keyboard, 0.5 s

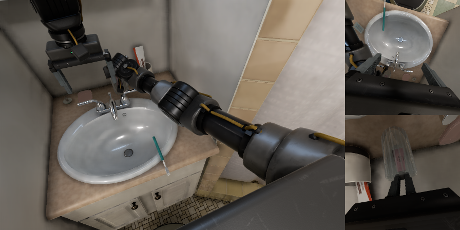R -273 495 686, -36 63 69, -89 -2 -45, 14. L -226 306 372, 0 100 0, -93 0 -37, 110. Head -22 50. Camera 616, 0 77 64, 100 0 0

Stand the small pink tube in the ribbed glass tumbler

R> z15
